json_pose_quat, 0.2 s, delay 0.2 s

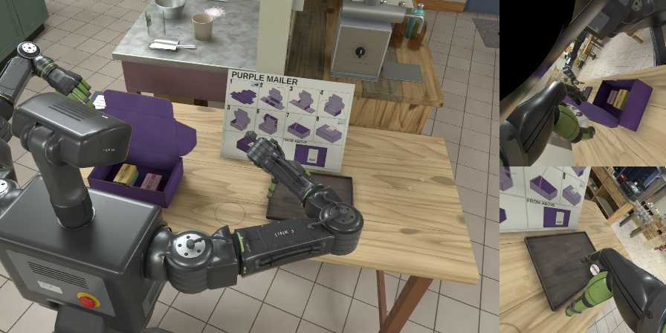R 493 -330 105, 0 -1 -100, 69 -73 0, 96, tips 15 -10 124, 24 100 126, 6 105 126, -10 40 66, -21 39 60. L 518 325 216, 15 -53 -83, 48 78 -41, 55, tips 15 -12 124, 24 -82 125, 7 -82 125, -10 -40 67, -21 -39 59. Base. Camera -393 -429 1051, 69 17 -70, 28 -96 5
{"right": {"position": [0.493, -0.330, 0.105], "rotation": [0.002, 0.929, 0.370, -0.003], "gripper": 0.096, "thumb": [0.015, -0.010, 0.124], "index": [0.024, 0.100, 0.126], "middle": [0.006, 0.105, 0.126], "ring": [-0.010, 0.040, 0.066], "little": [-0.021, 0.039, 0.060]}, "left": {"position": [0.518, 0.325, 0.216], "rotation": [0.141, 0.218, 0.932, -0.252], "gripper": 0.055, "thumb": [0.015, -0.012, 0.124], "index": [0.024, -0.082, 0.125], "middle": [0.007, -0.082, 0.125], "ring": [-0.010, -0.040, 0.067], "little": [-0.021, -0.039, 0.059]}, "base": [0.000, 0.000, 0.000]}

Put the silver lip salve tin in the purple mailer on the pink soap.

{"right": {"position": [0.508, -0.447, 0.093], "rotation": [0.004, 0.960, 0.279, -0.003], "index": [0.024, 0.104, 0.125], "middle": [0.006, 0.105, 0.125], "little": [-0.021, 0.039, 0.059]}, "left": {"rotation": [0.140, 0.218, 0.932, -0.251], "index": [0.024, -0.081, 0.125], "middle": [0.007, -0.082, 0.126]}}
